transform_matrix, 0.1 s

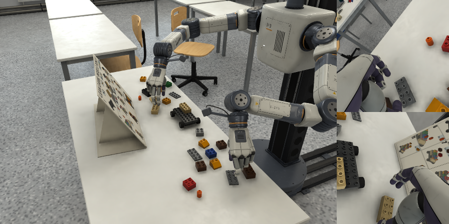R 676 -87 835, -1 0 -100, 67 74 -1, 75, tips 15 2 124, 24 91 125, 7 92 125, -10 40 66, -21 40 59. L 616 418 809, 0 -1 -100, -38 -93 1, 33, tips 15 -14 109, 15 -80 110, 6 -44 74, -10 -40 66, -22 -39 60. Base. Camera 1066 959 1455, -32 -78 -53, -92 39 -2
right matrix: -0.744 0.668 -0.009 0.676 0.668 0.744 0.000 -0.087 0.007 -0.006 -1.000 0.835; gripper: 0.075; thumb: 0.015 0.002 0.124; index: 0.024 0.091 0.125; middle: 0.007 0.092 0.125; ring: -0.010 0.040 0.066; little: -0.021 0.040 0.059
left matrix: 0.926 -0.378 -0.002 0.616 -0.378 -0.926 -0.006 0.418 0.000 0.007 -1.000 0.809; gripper: 0.033; thumb: 0.015 -0.014 0.109; index: 0.015 -0.080 0.110; middle: 0.006 -0.044 0.074; ring: -0.010 -0.040 0.066; little: -0.022 -0.039 0.060
base: 0.000 0.000 0.000

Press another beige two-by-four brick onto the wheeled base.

right matrix: -0.840 0.543 0.000 0.692 0.543 0.839 -0.001 -0.101 -0.001 -0.001 -1.000 0.823; index: 0.024 0.092 0.125; middle: 0.006 0.092 0.125; ring: -0.010 0.040 0.065; little: -0.021 0.039 0.059
left matrix: 0.926 -0.378 -0.002 0.616 -0.378 -0.926 -0.007 0.419 0.001 0.007 -1.000 0.808; thumb: 0.015 -0.013 0.109; index: 0.015 -0.081 0.110; ring: -0.010 -0.040 0.067; little: -0.021 -0.039 0.060
